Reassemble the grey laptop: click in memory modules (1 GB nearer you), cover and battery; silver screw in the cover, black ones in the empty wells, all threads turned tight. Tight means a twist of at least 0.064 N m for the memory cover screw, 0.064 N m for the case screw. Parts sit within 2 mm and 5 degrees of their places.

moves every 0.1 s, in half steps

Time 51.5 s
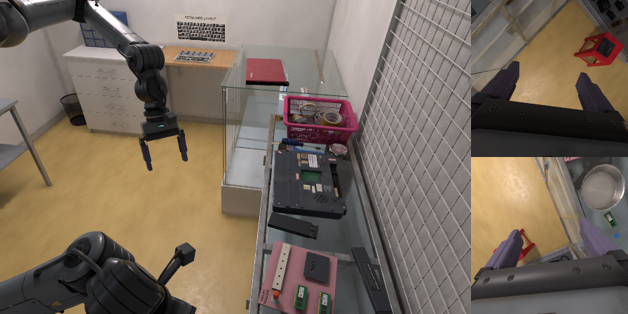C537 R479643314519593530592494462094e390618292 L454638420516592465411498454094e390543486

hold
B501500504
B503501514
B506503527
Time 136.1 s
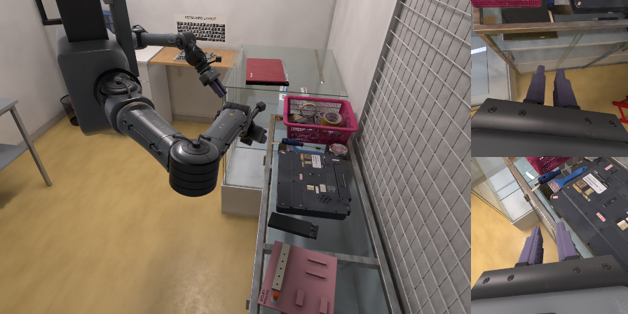C537 R528655482542567561583500444025e482596366 L490655573561574472459500409018e382607626

B500500499
B499501493
B497502481
B495504468
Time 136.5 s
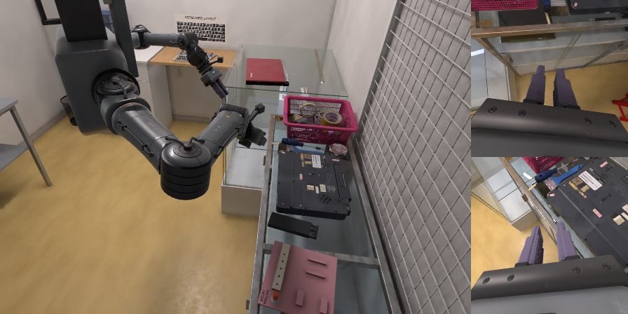C537 R527655477544567560580500440025e478596364 L493655569560574470455500411018e385607626

B494505455
B493506445
B492507437
B491508431
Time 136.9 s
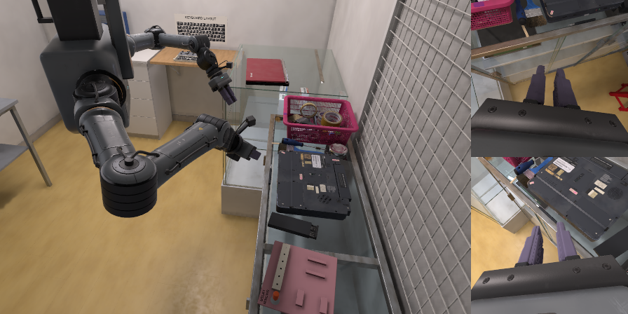C537 R519655454554567551568500427025e454596353 L502655551554574460440500420018e405607627

B490509428
B490509427
B491508429
B492507434
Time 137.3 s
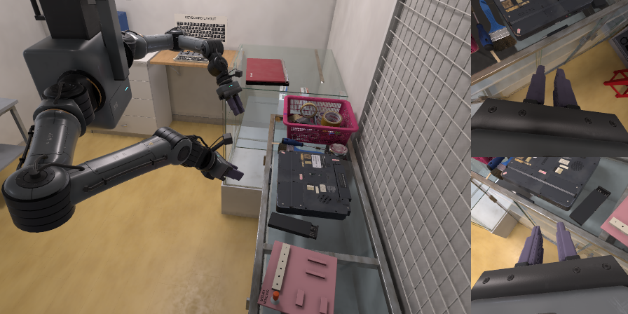C537 R504655428564567538551500414025e418596344 L509655526543574449424500435018e431607622

R502500500 B492507441
B493506450
B495504461
B497503473
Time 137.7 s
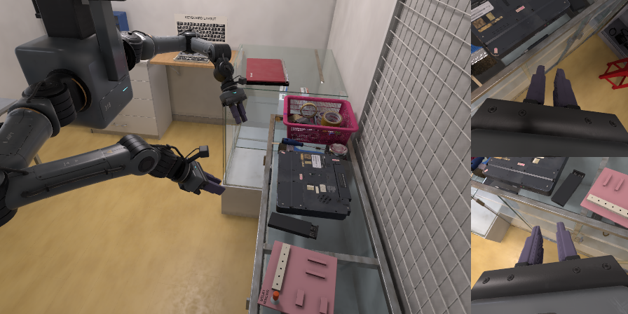C537 R492655413569567528538500407025e392596342 L511655510535574443415500447018e449607615

B498501486
hold
hold
hold
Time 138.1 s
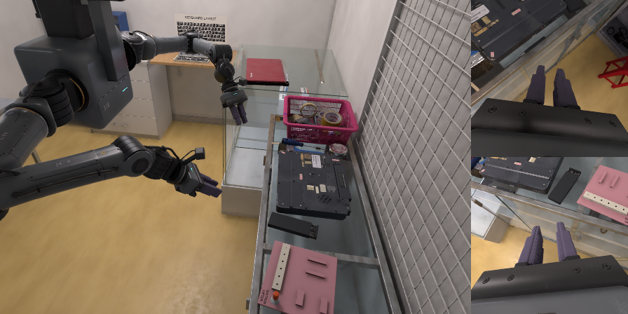C537 R491655412569567527536500407025e388596343 L511655508535574443414500448018e452607613

hold
hold
L525528492502516500500
L552554483502532501500
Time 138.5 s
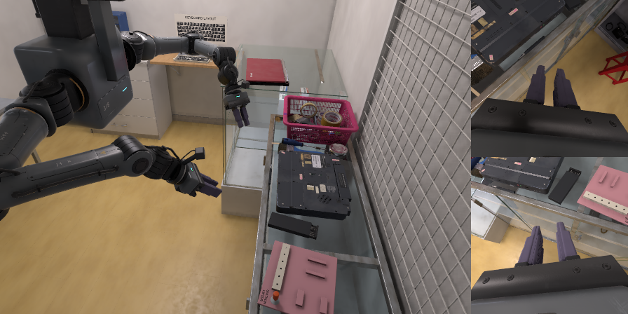C537 R490655412569567527536500407025e388596343 L513658508532575442412501453018e453608612

L561562479502536501500
L559562481504536499500
L558562484504534499500
L558562484504534501500
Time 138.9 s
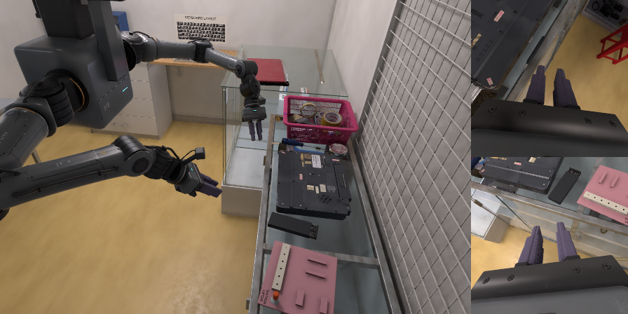C537 R491655412569567527536500407025e388596343 L528673503512577437402500482018e464613599

L560562483504536501500
L560562483502536500500
L552558485502532500500e553478390
L547554489504528501500e546470376
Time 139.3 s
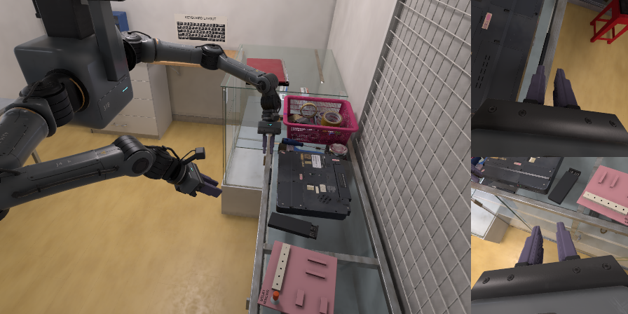C537 R491655412569567527536500407025e388596343 L540687499494578437400499509018e476611577

L542536494504520499500e531480390
L522514499501508498500
hold
L501502506
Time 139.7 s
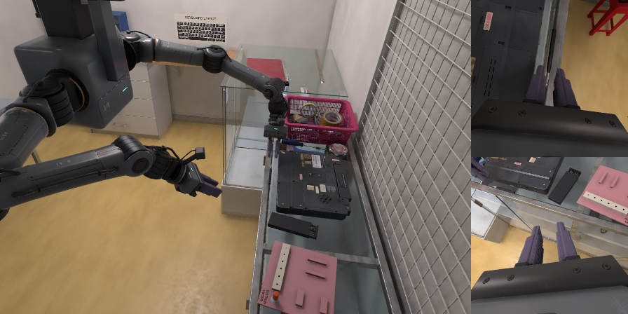C537 R490655412569567527536500407025e388596343 L544690499490578439401500515018e480609563

hold
hold
hold
hold
